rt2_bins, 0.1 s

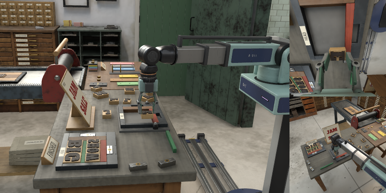R 676 162 933, 0 0 -100, -100 1 0, 47. Camera 861 1327 1395, -14 -94 -32, -99 14 3

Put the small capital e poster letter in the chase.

0 128 128 121 128 128 128 159
